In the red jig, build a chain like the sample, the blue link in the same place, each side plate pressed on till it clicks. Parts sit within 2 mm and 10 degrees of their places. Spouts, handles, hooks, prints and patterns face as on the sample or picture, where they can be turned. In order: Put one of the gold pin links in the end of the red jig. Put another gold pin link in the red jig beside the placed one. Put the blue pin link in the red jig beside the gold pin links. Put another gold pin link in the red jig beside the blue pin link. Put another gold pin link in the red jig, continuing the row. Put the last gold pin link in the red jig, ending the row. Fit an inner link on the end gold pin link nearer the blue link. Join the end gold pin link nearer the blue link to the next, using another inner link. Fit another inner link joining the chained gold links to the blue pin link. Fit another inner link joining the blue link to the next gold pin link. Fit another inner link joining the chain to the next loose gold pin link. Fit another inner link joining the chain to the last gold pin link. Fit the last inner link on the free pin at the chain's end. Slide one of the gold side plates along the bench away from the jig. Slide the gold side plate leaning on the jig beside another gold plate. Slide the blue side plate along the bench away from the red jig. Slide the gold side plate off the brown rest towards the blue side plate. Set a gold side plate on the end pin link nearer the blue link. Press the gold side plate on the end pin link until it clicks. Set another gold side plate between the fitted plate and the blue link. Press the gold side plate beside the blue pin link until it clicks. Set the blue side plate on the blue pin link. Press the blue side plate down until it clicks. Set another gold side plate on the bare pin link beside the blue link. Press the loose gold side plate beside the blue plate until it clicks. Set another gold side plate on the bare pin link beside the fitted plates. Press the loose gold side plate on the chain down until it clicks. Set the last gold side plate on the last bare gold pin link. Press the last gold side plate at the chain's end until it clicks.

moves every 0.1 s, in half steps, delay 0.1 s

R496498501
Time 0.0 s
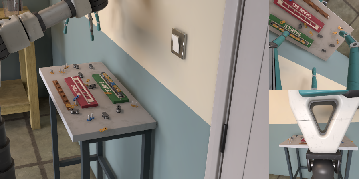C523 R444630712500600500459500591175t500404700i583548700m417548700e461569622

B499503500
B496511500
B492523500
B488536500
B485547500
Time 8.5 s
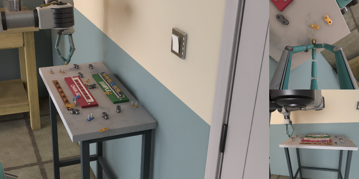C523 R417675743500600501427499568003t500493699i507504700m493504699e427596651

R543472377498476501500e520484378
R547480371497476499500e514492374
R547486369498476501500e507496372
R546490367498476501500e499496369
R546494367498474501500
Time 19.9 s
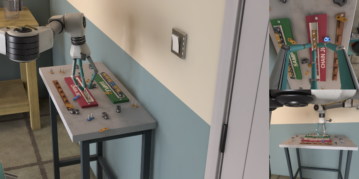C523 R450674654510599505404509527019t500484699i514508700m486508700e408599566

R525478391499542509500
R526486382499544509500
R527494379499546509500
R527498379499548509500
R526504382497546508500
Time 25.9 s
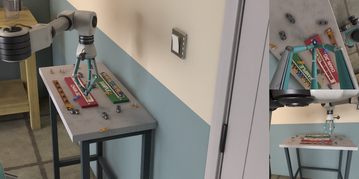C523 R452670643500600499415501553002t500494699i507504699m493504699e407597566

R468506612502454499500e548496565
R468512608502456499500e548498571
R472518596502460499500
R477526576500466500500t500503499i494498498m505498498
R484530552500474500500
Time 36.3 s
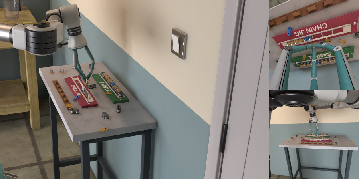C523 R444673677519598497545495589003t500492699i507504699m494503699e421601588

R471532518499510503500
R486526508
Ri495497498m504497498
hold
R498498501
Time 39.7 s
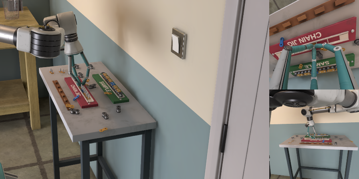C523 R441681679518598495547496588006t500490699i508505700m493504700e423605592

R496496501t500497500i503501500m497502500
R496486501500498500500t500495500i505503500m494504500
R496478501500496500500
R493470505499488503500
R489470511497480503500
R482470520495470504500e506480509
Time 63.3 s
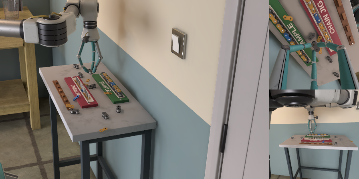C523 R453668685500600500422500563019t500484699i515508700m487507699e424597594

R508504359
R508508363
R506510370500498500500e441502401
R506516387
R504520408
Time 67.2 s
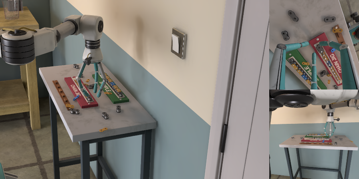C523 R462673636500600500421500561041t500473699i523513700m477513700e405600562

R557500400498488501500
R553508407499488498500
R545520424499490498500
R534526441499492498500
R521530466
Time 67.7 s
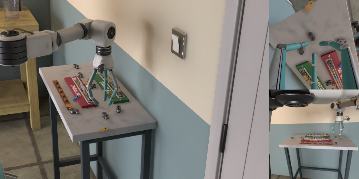C523 R474675616500600500416500554041t500473699i523513699m477513700e401600559

R509528484
R500518496
hold
hold
hold
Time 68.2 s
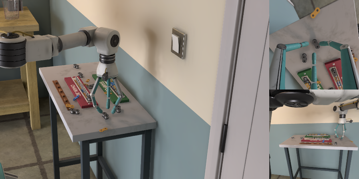C523 R476680613500600500415500553041t500473699i523513699m477513700e401601559

R495502498500498500500t500503500i498499500m503499500
R492508497t500505500i496498500m505497500
R492518497t500505500
R493522499t500505500i496498500m505497500
R496520500t500505500i496498500m505497500
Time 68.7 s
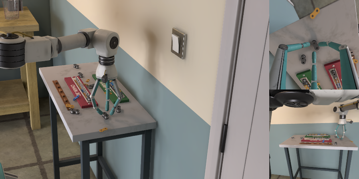C523 R475683612500600500415500553030t500479699i519511699m482510700e401602558

R498512501t500505500m505497500
R498504501t500505500i496498500m505497500
Rt500505500i496498500m505497500
Rt500501500i501500500m501500500
Rt500503499i495497498m506498498
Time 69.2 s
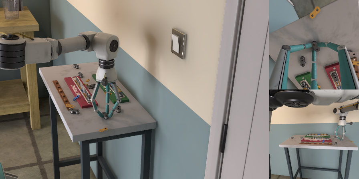C523 R475684612500600500415500553019t500485700i516510700m487507700e401602558

Ri494496498
Rt500504499i492496498m506497498
Ri493496498m505498498
Ri494497498
Rm505499498
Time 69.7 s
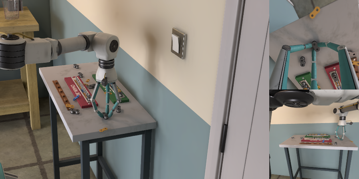C523 R475685612500600500415500553017t500486699i516509699m489506699e401602558

Rm505500499
R496486501i494496498
R496472501
R495452509i494495498m503502499
R490436517500502500500
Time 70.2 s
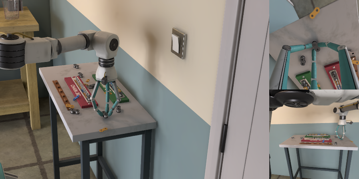C523 R475682612500600500415500553016t500487699i516510699m490505699e400602558

R478428541500504500500
R463430564500506500500e510478509
R450444589500508500500e518484519
R441458606500508500500e522486522
R436476614500508500500
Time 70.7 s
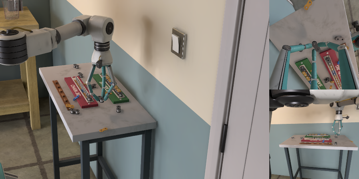C523 R468669626500600500417500556016t500487699i517510700m490505698e403598560

R435490617500508500500
R436500614500508500500
R440508608501508502500
R449518592
R460526572501504502500
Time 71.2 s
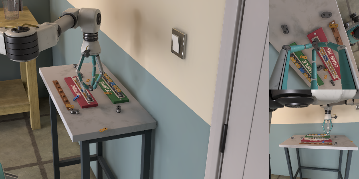C523 R456669649500600499421501561016t500487699i517510700m490505698e410599569

R473532545
R484530524
hold
R496508501502502499500
R498500501
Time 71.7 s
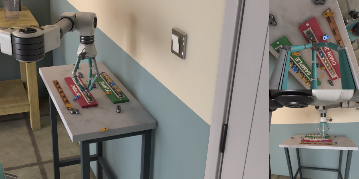C523 R452675654500600500421500562016t500487699i517510700m490505698e412601572

hold
hold
R501500502498506501500
R501504502498514501500
R501508502
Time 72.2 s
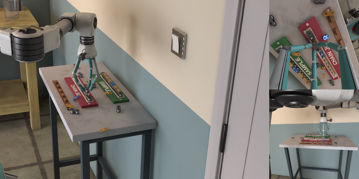C523 R453675654500600500423500564016t500487699i517510700m490505698e412601572

R501510502
R498512501e499498498
R496518501
R496520501
R496520501
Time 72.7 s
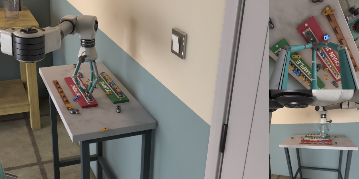C523 R453679655500600499426500567016t500487699i517510700m490505698e413601573

R498514501
hold
R498500501
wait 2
Rt500501500i496497499m501501500
R496496501t500499500i500500501m500500501
Ri501500500m499501500
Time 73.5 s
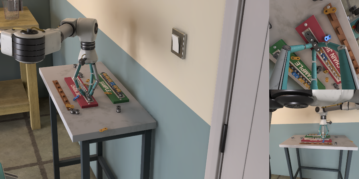C523 R453681654500600499426500567017t500487699i517510700m490505699e413602573

Rt500498500i501501500m499501500
Rt500498500i502501499m498502499
R498496501t500497500m497502500
R498484501t500491500i507504500m491506501
R501472497500502500500t500490500m490506501
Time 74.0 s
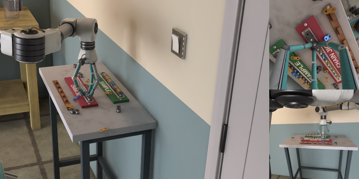C523 R453681654500600499426500567024t500483699i520511699m487507698e413602573

R514460488500506500500t500492500i504502500
R533454474500510500500i499500500m496502500
R557460455500516500500
R581470439499518498500
R596482427499522498500
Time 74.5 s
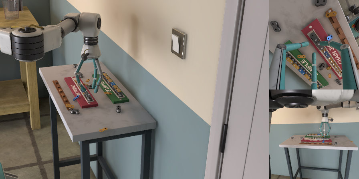C523 R459673649499600500430500571041t500473699i523514700m477513699e412600571

R604490421499522498500e501496502
R603500420500522500500e506496509
R599508424499522498500
R583522434499520498500
R566530450499516498500
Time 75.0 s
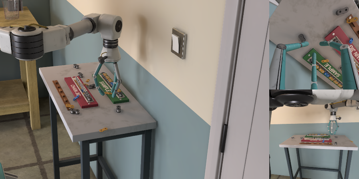C523 R479673635499600500441499581040t500473699i523514700m477513699e412599572

R541534468499510498500
R519530484499506498500
R504520494
hold
R496500501
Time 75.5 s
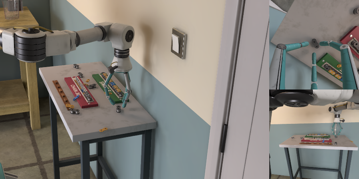C523 R489680628499600500447500585040t500473699i523514700m477513699e414602574

hold
hold
hold
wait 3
R496500500t500505500i496497500m504498500e499512498
R492506497499502498500
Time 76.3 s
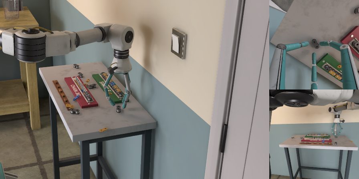C523 R488680628500600500447500585040t500473699i523514700m477513699e414602574

R492516497t500504500i496497500m504498500
R495520498t500504500i495497500m504498500
R497518499t500504500m504498500
R498512501t500504500i495498500m504498500
Rt500504500i495498500m504498500
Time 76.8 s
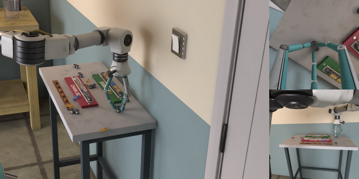C523 R488684627500600499448501586023t500482699i516509700m484509699e413604573

R496500501t500504500i499500500m504498500
Rt500501499i497498498m502499499
Rt500503499i493496497m505497498
R498498501t500502499i492495497m504498498
Ri494496498m504499499
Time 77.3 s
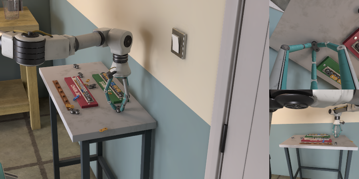C523 R488684627500600499448501586020t500484699i515509699m486507699e413604573

Rm504500499
hold
Rm505501499
R496494501
R496484501
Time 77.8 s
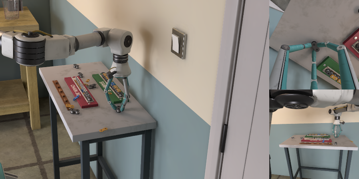C523 R488684627500600499448501586020t500484699i515508699m486508699e413604573

R494470502500498500500
R490448508500494500500
R480434519500490500500
R457428539500484500500
R435430558500482500500
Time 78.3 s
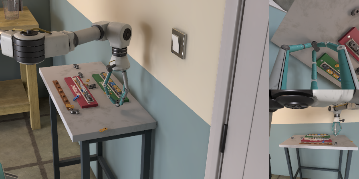C523 R485675630500600500444501583020t500484699i515508699m487508699e413602572

R415446577500478500500e495482493
R402462589500478500500
R396480596501478502500
R392492597501478502500
R396502596501478502500
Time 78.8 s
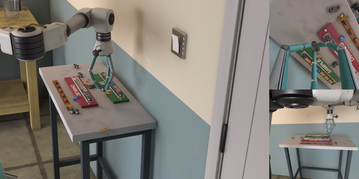C523 R466668647501600500432501573020t500484699i515508699m487508699e413600573

R400510590501478502500e516502524
R415518577501482502500
R430524563501484502500
R456528539500490500500
R474530521500492500500
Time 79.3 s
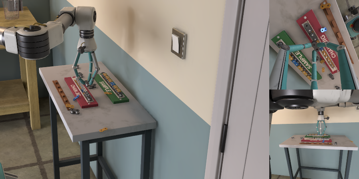C523 R451671662500600500423501564020t500484699i515508699m487508699e415600577

R489522509
hold
hold
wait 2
R498500501500504500500
R498504501500506500500
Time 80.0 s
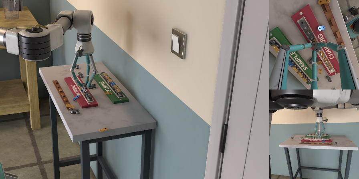C523 R449675664500600500422500562020t500484699i515508699m487508699e416602578

R498506501500506500500
R498510501i494498498m504500499
R496514501
R496518501
R496520501
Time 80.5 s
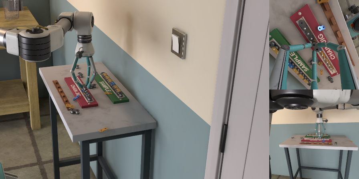C523 R449677664500600500424500565020t500484699i515509699m487508699e416603578

R498520501
R498514501
hold
hold
hold
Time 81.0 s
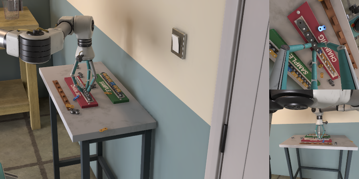C523 R449681664500600500424500565020t500484699i515509699m487508699e416604578

hold
hold
R496500501i494497499
hold
hold
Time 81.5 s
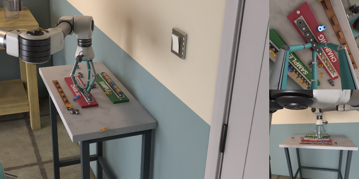C523 R449681664500600500424500565020t500484699i515509700m487508699e416604578

hold
R498498501t500501500i497498499m502500500
Rt500499500i500500499m500500501
Ri501501500m499501500
Rt500498500i501501500m499501500
Rt500498500i502501500m498501499
R496494501t500497500i502501500m497502500
R496484500t500492500i506503500m493504500
R496472495m493504500
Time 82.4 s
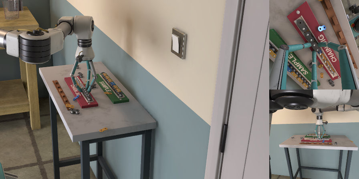C523 R449681664500600500424500565027t500480699i518511699m483510699e416604578

R495462476t500495500i504502500m495503500
R492458454500498500500
R489462420
R483472395500496500500t500499501e435486414
R482484376e421488405
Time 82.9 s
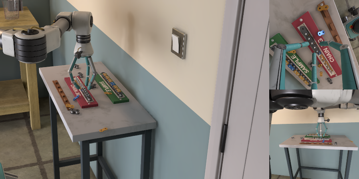C523 R448674655500600500423500564040t500474699i523513700m477513699e410602568

R479492368500496500500
R479502368
R480508375501496502500
R483518393
R487528415498496501500
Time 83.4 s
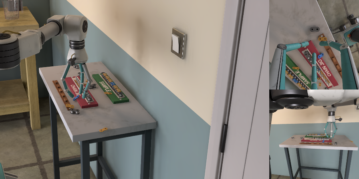C523 R444674628500600501421500562041t500473700i523513700m477513699e391601550

R491532445
R493532473
R496520491
hold
hold
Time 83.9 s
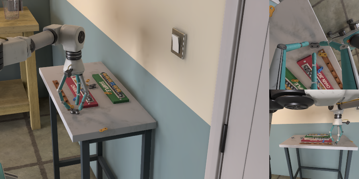C523 R443680618500600500421500561041t500473700i523513700m477513699e386602547

hold
hold
hold
hold
R499496503
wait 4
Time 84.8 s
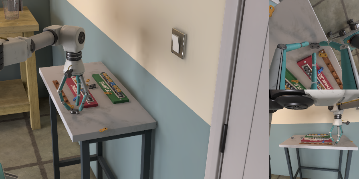C523 R443680618500600500421500561041t500473700i523513700m477513699e386602547

R493502499t500506500i495497500m503498501
R490510497
R490518497t500506500m504498500
R493522499t500506500i496497500m505497500
R496520501t500506500i496497500m505497500
Rt500506500i495497500m505497500
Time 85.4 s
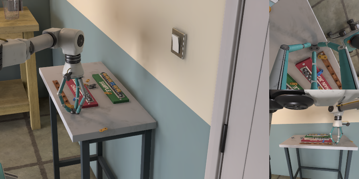C523 R443684618500600500421500561023t500483700i516509700m483510700e386602546

R498506501t500506500i495498500m505497500
Rt500501500i499500500m501499500
Rt500505498i495498498m507496497
R496498501i495498498m508495497
hold
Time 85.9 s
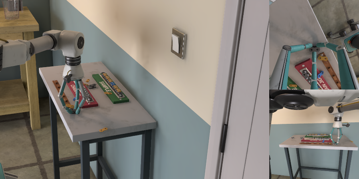C523 R443685618500600500421500561018t500487699i513507699m484510700e386602546

Rt500503499m506495498
hold
Ri495500499
hold
R498496501
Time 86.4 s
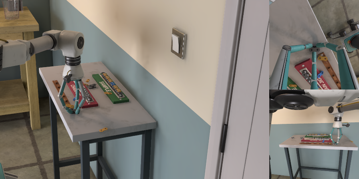C523 R442685618500600500421500561018t500487699i512507699m484509700e386602546

R498488501
R499476503500502500500
R498462505500510500500
R496452512500518500500
R497444525500528500500
